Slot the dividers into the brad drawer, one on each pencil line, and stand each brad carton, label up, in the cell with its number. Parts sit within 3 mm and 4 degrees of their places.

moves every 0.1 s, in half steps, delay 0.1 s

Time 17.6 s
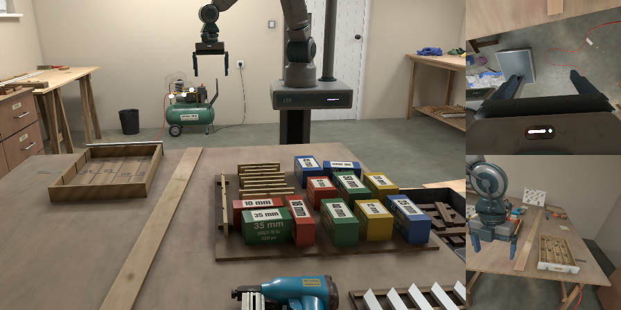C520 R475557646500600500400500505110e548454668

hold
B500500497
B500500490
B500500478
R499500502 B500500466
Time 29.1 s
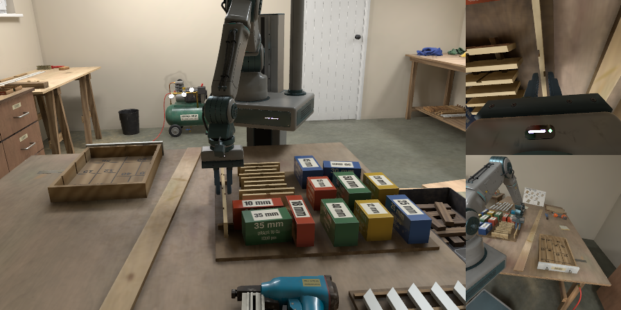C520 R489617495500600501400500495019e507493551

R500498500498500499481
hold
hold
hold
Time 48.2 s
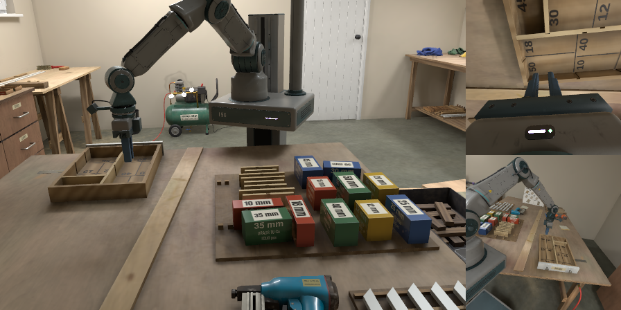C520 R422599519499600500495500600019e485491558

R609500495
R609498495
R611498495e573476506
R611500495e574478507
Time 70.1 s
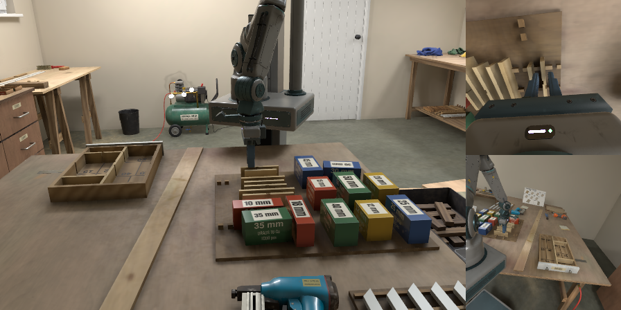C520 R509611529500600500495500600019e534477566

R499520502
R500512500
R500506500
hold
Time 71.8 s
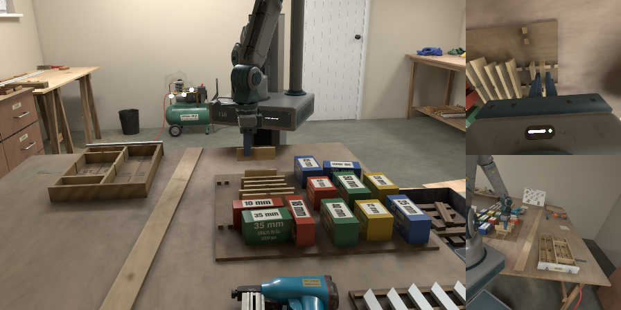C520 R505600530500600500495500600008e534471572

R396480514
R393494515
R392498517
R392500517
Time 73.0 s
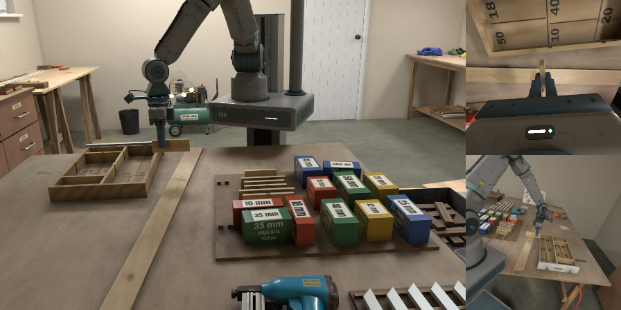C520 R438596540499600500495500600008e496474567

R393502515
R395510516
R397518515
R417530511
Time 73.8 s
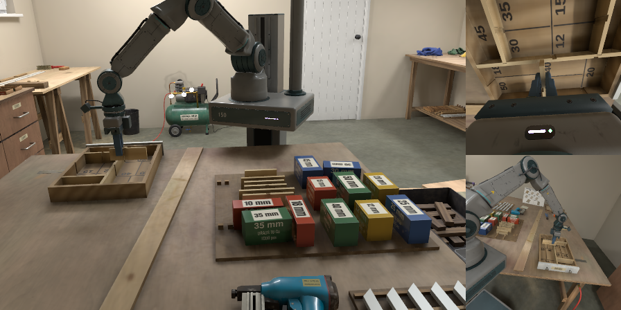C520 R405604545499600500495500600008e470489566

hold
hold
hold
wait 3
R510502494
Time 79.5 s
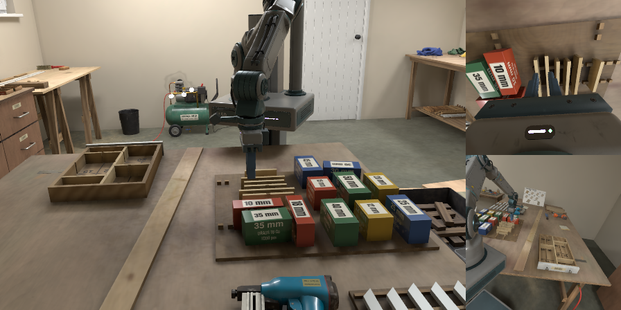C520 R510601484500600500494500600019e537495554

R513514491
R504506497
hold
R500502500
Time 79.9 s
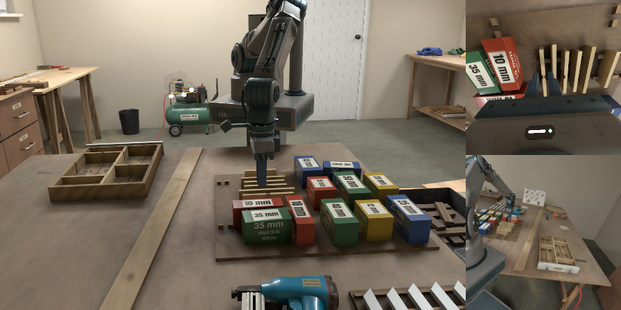C520 R514604481500600500494500600019e538499552

hold
hold
hold
hold
R500510500
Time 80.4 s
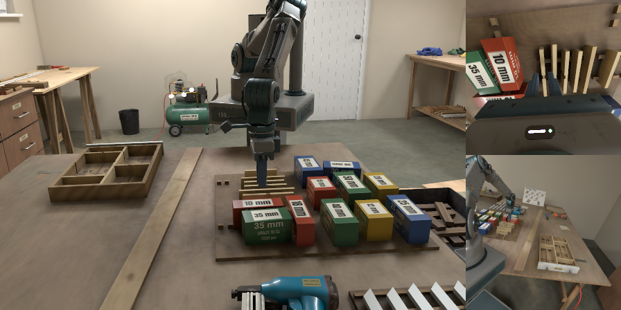C520 R514604481500600500494500600019e538499552

R500522500500502500500
R500538500
R500546500
R500544500
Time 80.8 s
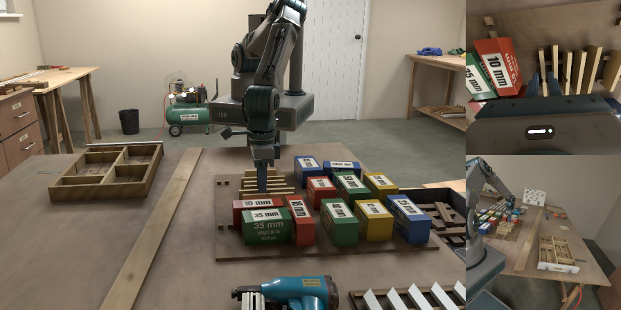C520 R515610481500600500495500600019e538502551

R498534499
R500522500
R500512500
R500504500
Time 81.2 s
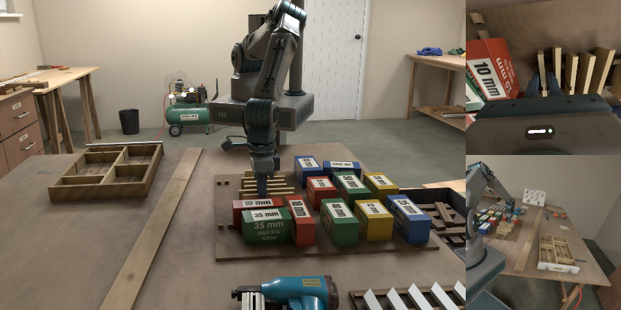C520 R515616481500600500495500600019e538506549

hold
hold
R500500500500500500481
hold
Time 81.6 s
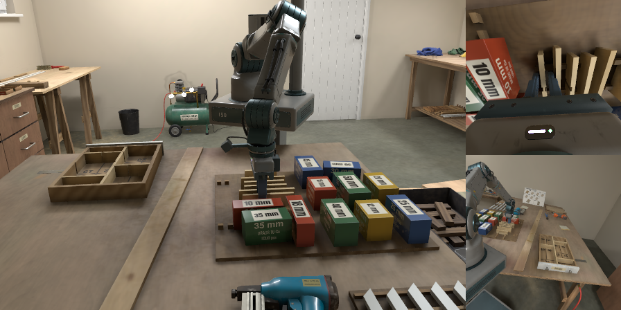C520 R514617481500600500495500600018e538507549

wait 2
R500498500
R500486500
R500468500
R499438502
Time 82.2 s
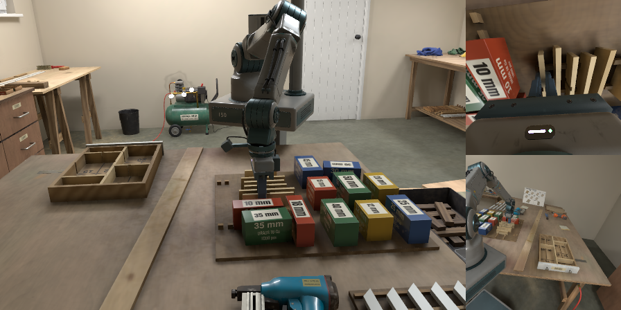C520 R514616481500600500495500600008e538506549

R491416505e503452521
R463418518e491446523
R432440536
R410464545
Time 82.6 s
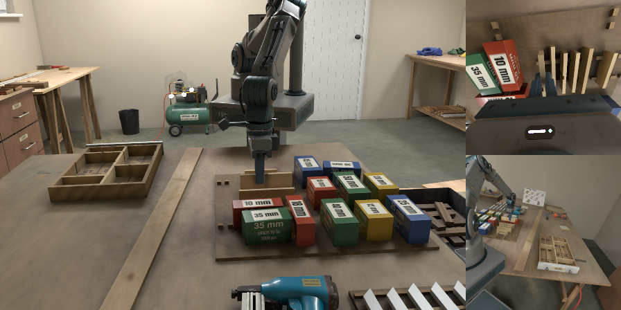C520 R512601482500600499495501600008e538497553

R402482551
R402494551
R402498553
R400500552
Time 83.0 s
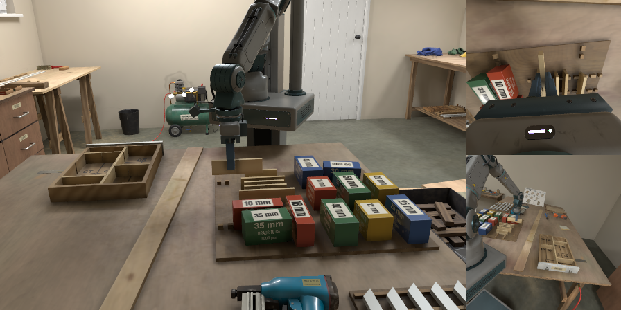C520 R492596492500600499495501600008e528488556

R400500552e450486503
R400500552
R401498550
R400500552
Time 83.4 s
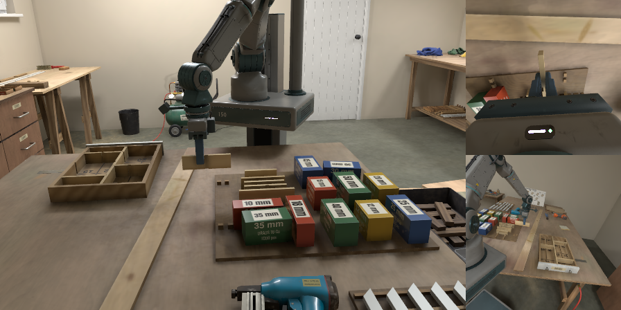C520 R471596503500600500495500600008e517484557

R400500552
R402500553
R401500550
R401500550
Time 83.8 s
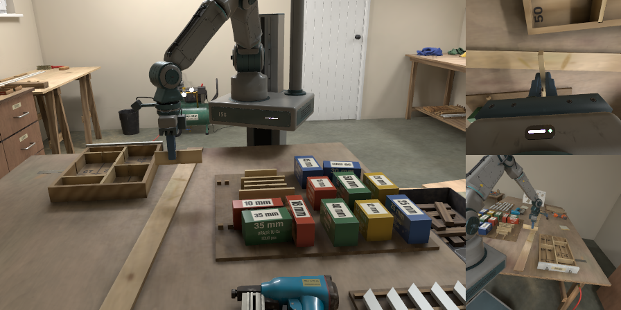C520 R450596514500600500495500600008e503483558

R400500552e440508509
R402500553e440512509
R400500552e437514512
R401498550e433514515
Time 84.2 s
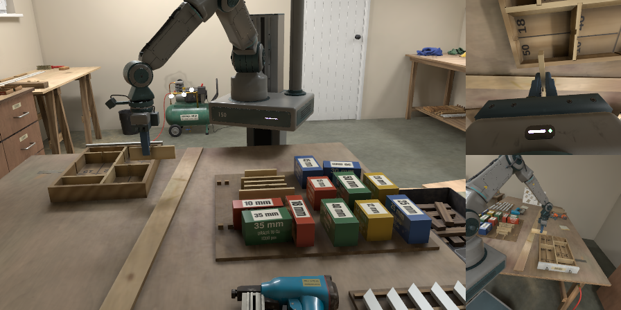C520 R429596525500600500495500600008e490484560

R400498552e433516515
R401500550
R400500552
R400502552
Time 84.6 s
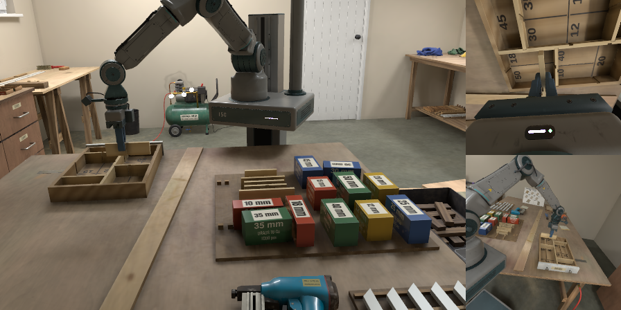C520 R408596535500600500495500600008e476488563

R402502553499500502500
R402508551
R406514548
R421528540
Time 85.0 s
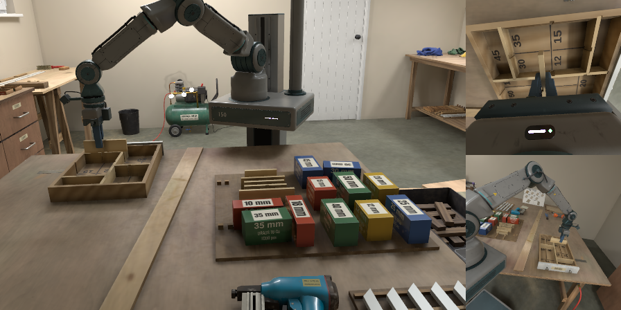C520 R388597546499600500495500600008e461494568

R444538529
R471534515
R488522506
hold
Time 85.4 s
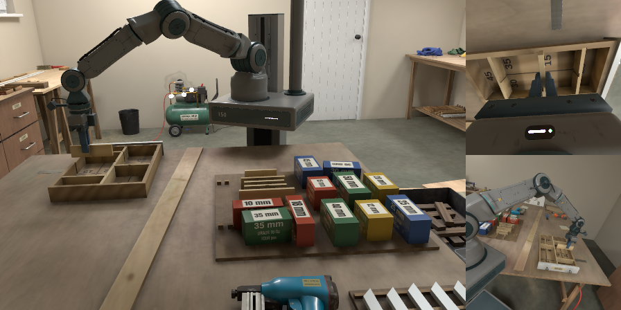C520 R375603553499600500495500600008e451503572

hold
hold
hold
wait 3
R510504494
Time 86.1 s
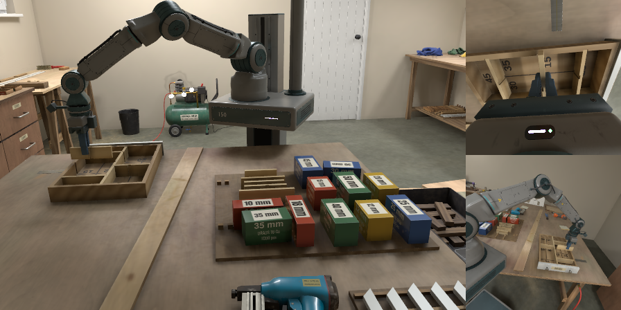C520 R375605553499600500495500600008e450504572

R516510485
R513510486
R504508495
R500506500
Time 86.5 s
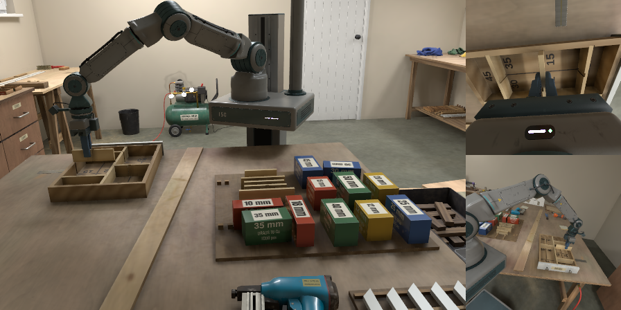C520 R377606551499600500495500600008e451504571

R500506500
R501508498
R500510500
R500514500e499514493
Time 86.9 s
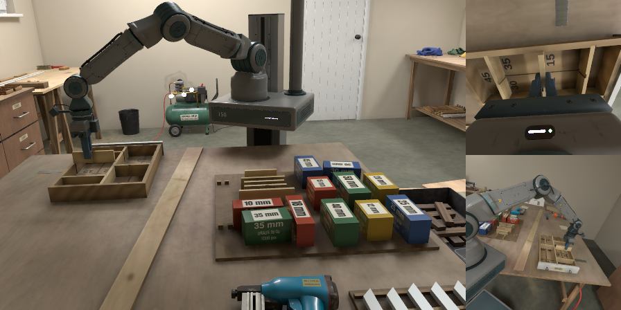C520 R377608551499600500495500600008e451505570

R500518500
R500516500
hold
hold
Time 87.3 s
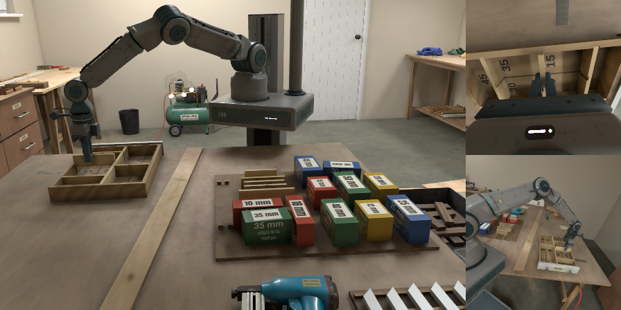C520 R377610551499600500495500600008e451507570

hold
R500512500
R500524500
R500532500
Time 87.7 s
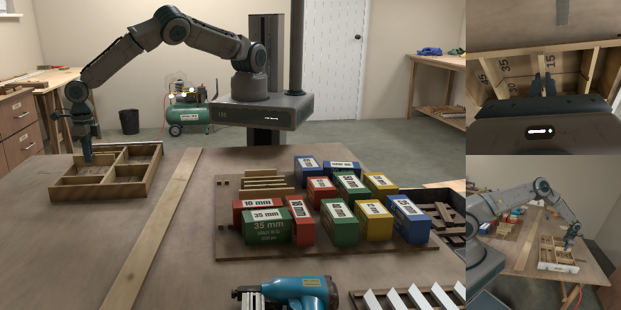C520 R377612551499600500495500600008e451507570

R498530499
R500522500
R500514500500500500511
hold
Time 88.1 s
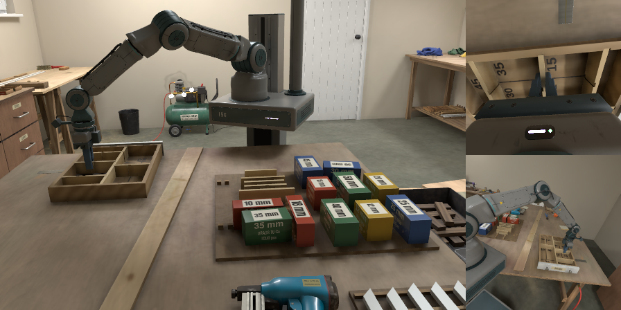C520 R377617551499600500495500600008e450511569

R500502500
hold
R500498500
R500486500
R500468500
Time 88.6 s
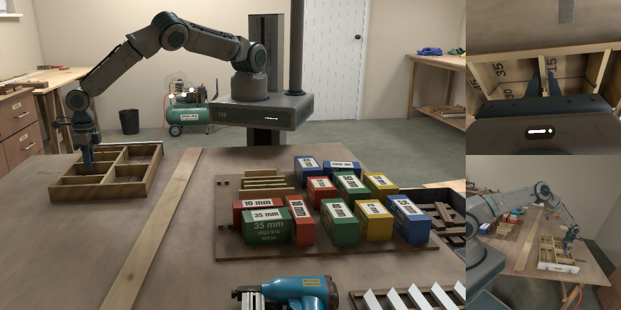C520 R377617551499600500495500600019e449511569

R503440499
R511422496
R540428481
R573450468
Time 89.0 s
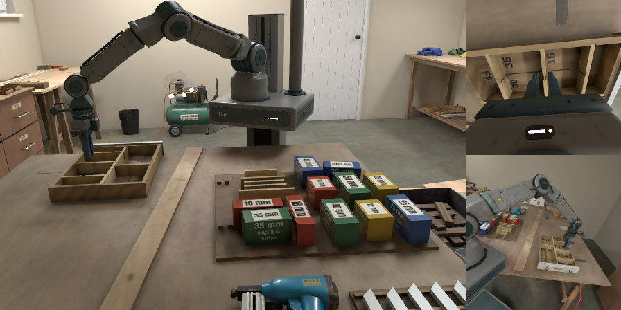C520 R378604550499600500495500600019e452504570

R595472459
R601486460e573458473
R602496458501500498500
R602498458
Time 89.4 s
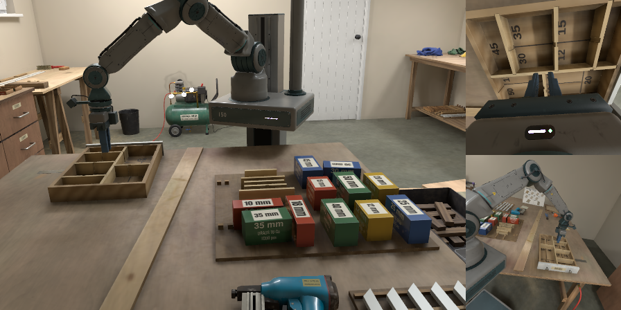C520 R398599542499600500495500600019e466492566

R602500458
R602500458
R600500457
R600498457
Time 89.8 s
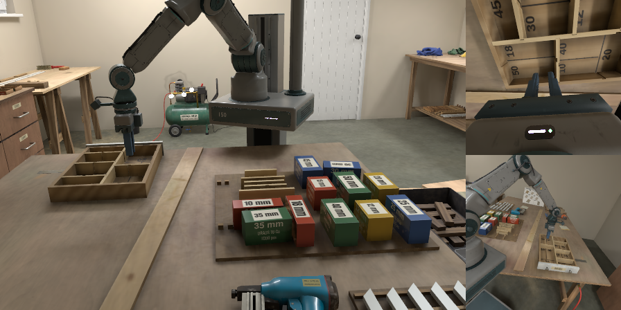C520 R419599533499600500495500600019e480486562

R602500458
R602500458e572490488
R602500458
R600500457
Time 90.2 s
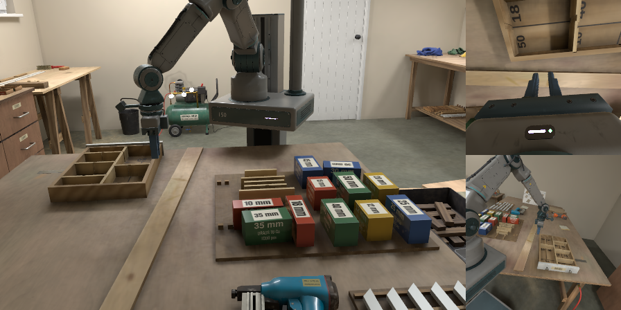C520 R441599524499600500495500600019e495483560

R600500457
R601500460
R602500458
R600500457
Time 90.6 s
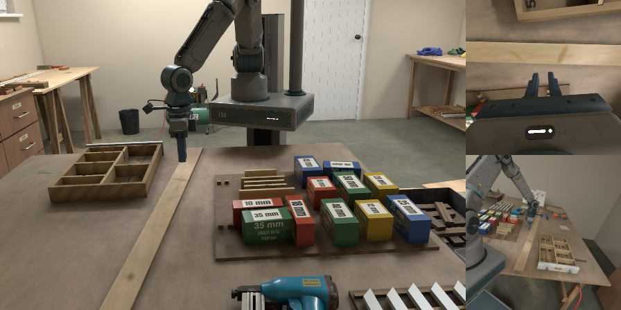C520 R462599515500600500495500600019e509481559

R600500457
R602500458
R602500458e565514498
R600500457e565516498
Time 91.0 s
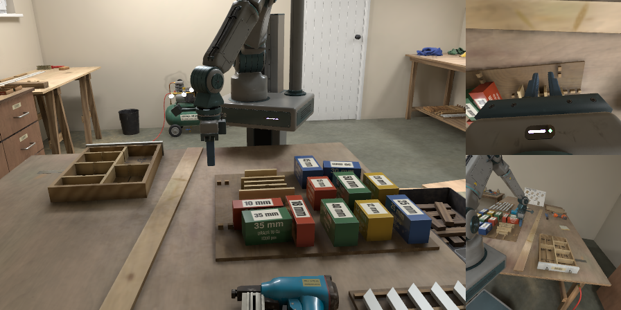C520 R483599506500600500495500600019e522482559

R600504457
R599508461
R583516466
R564520473
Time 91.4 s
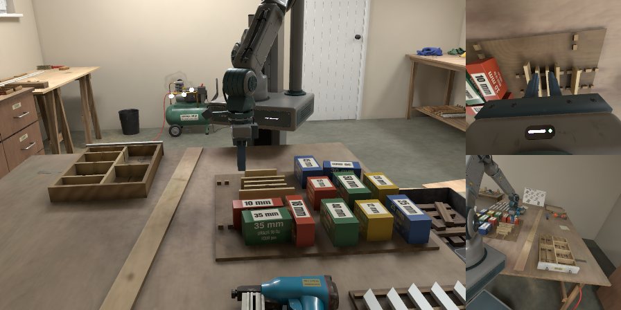C520 R504600497500600500495500600019e535486559

R536520484
R516514494
R504508497
hold
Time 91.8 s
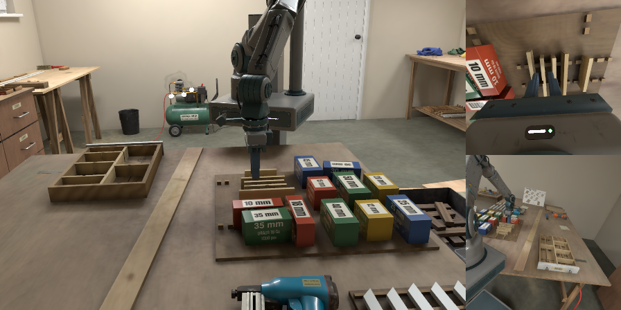C520 R511604495500600500495500600019e539490557

hold
hold
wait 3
R500510500
R502522501
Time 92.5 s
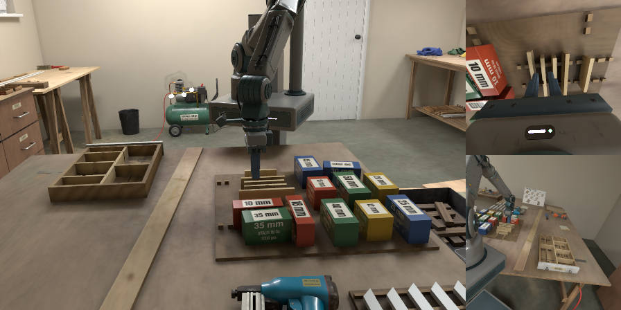C520 R511604494500600500495500600019e539490557

R502538501
R500546500
R498542499
R500534500
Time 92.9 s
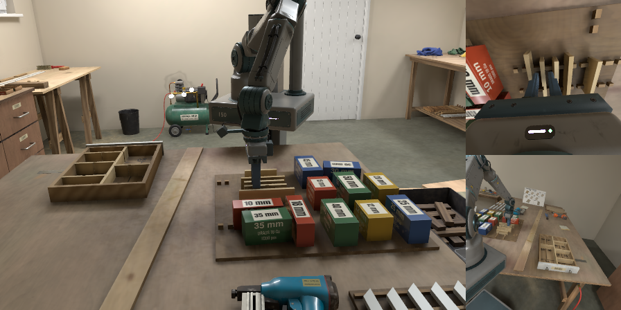C520 R511612494500600500495500600019e539494555

R502522501
R499512502
R498504499
hold
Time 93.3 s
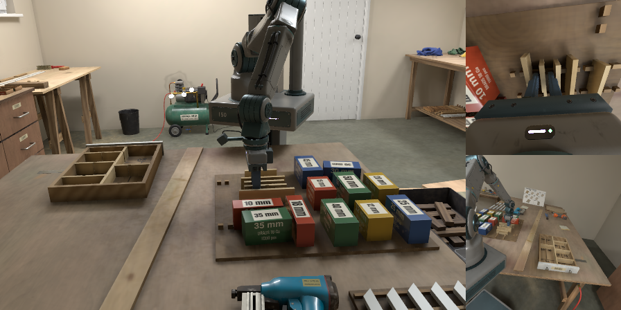C520 R511617495500600500495500600019e538497553

R500500500500500500481
hold
hold
hold
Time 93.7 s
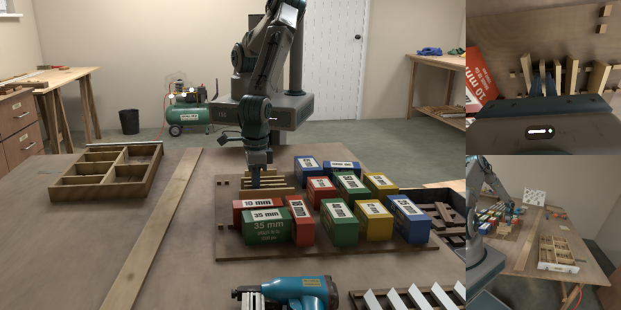C520 R511617494500600500495500600008e538497553

R500496500
R500484500
R500468500
R497438501
R490416506e505450531
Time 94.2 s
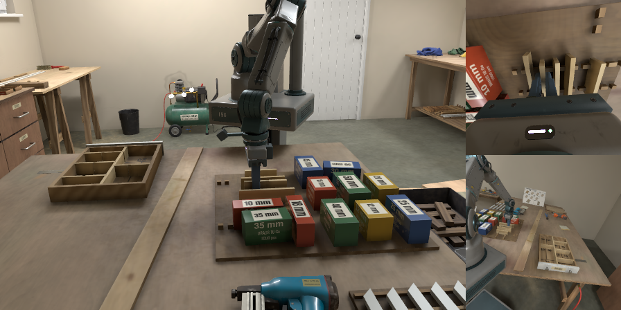C520 R511612494500600500495500600008e538495554

R466420528e493444534
R438442550
R416466564
R410482568
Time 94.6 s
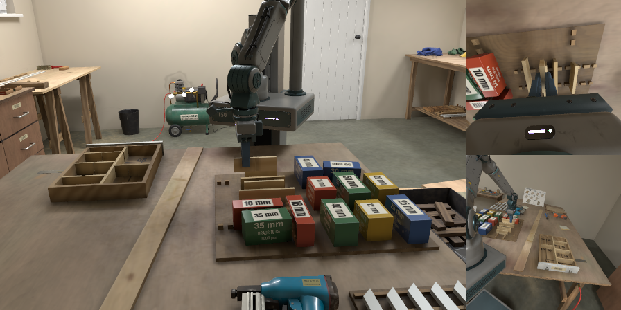C520 R502597501500600499495501600008e536484561

R411494570
R412498569
R409500570
R409500570
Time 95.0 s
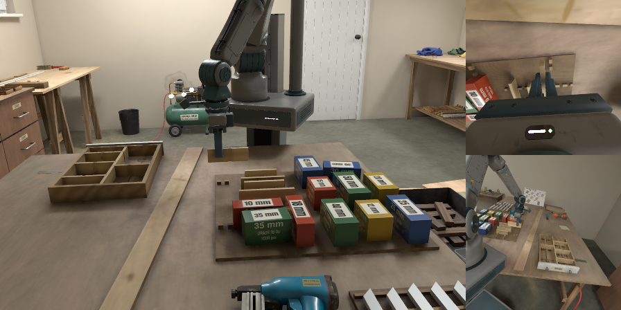C520 R484596516500600500495500600008e525476564

R409500570e446484510
R409500570
R409500570
R411500570
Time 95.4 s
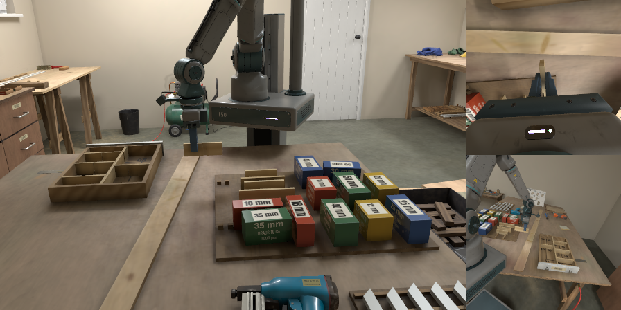C520 R464596531500600500495500600008e513472567

R409500570
R409498570
R409498570
R411500570
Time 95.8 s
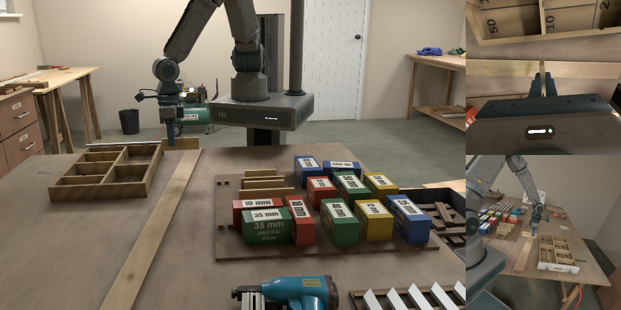C520 R445596545500600500495500600008e499471570

R412500569
R410500568e439508515
R409500570500498500500e439512517
R411502570
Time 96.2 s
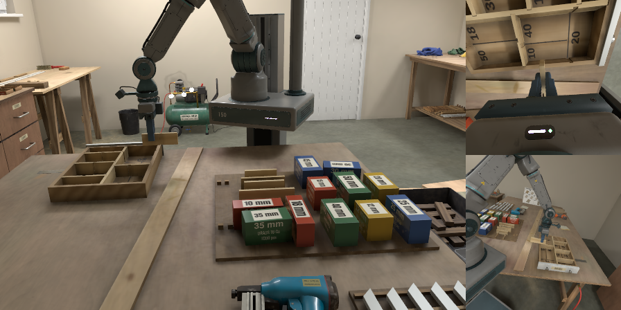C520 R427596560500600500495500600008e485471574

R409508570
R414516568
R430530553
R451540538499500502500
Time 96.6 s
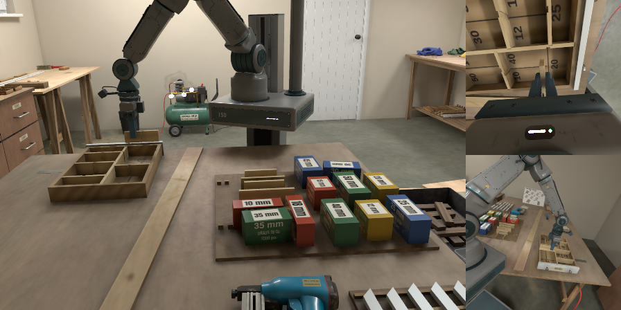C520 R408599574500600500494500600008e470475578

R473536520
R489522508
R497510501
hold
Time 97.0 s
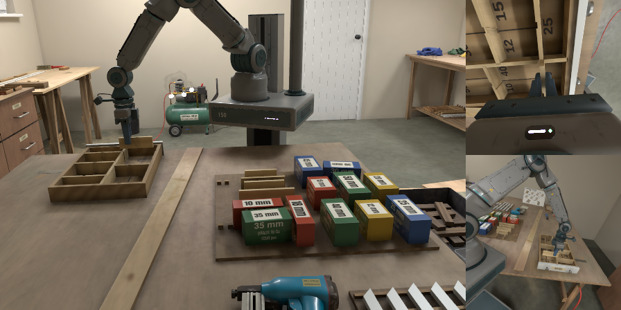C520 R403605578499600500494500600008e462480580

hold
hold
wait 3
R512502493
R519504487
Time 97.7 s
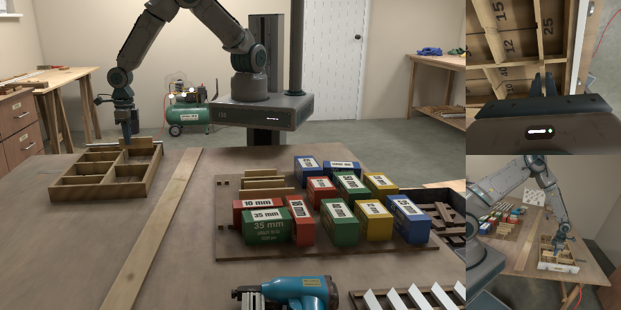C520 R403605578499600500494500600008e462481579

R517506488
R507508495
R500508500
R499506502
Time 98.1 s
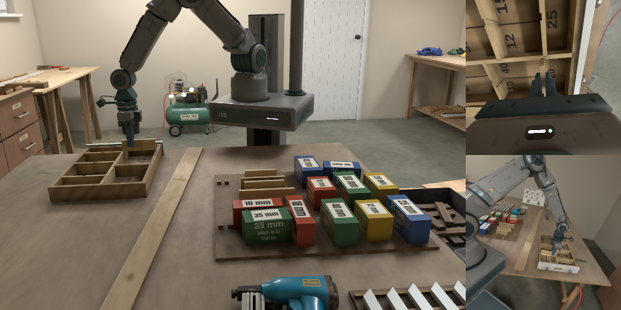C520 R406607576499600500494500600008e463481578

R500506500
R500510500
R500514500
R500516500
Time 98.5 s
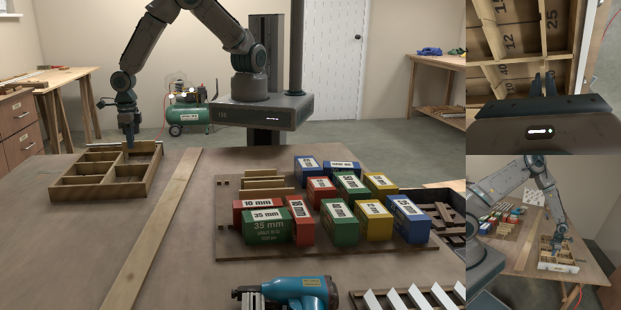C520 R406608576499600500494500600008e462481578

R500510500
hold
hold
R500512500
R500526500
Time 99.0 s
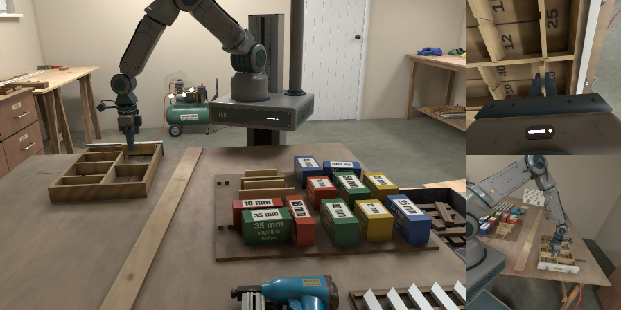C520 R406610576499600500494500600008e461483578

R500532500
R501530498
R500520500
R500514500500500500511
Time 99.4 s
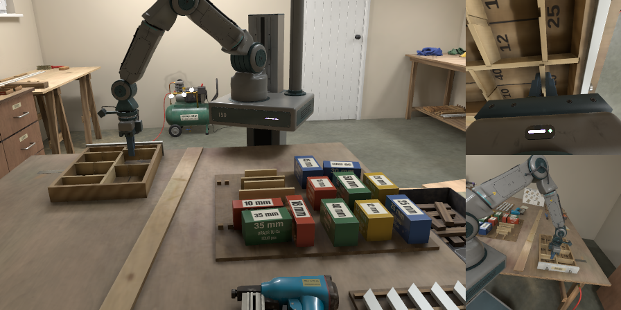C520 R406616576499600500494500600008e458486577

hold
hold
hold
R500496500
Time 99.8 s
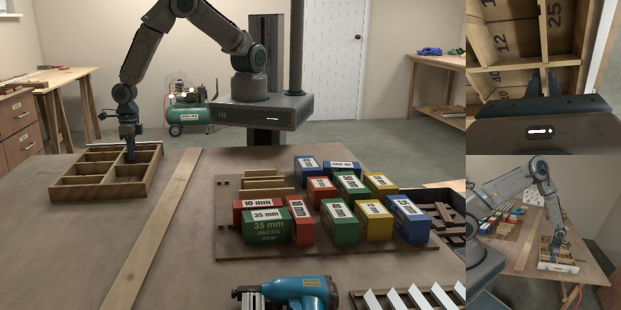C520 R406618576499600500494500600019e457488577

R500486500
R500470500
R503442499e533466500
R509420495
